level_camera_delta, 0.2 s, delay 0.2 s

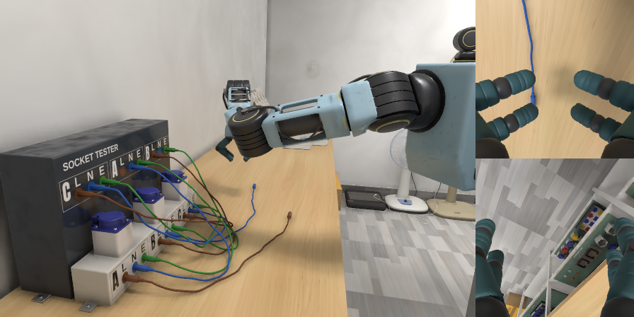R 670 140 1054, 0 100 0, -96 0 -28, 112, tips 19 -66 131, 19 66 131, -19 66 131, -19 -66 131. L 4 290 1041, 1 100 -3, -100 1 5, 30, tips 19 23 109, 19 -24 109, -19 -23 109, -19 23 109. Base. Camera 416, 0 26 97, 100 0 0

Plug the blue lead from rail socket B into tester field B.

R500500500500500500500i500500500 L547558573501536500501t500500500i500499499m500499500r500500500 B500500500
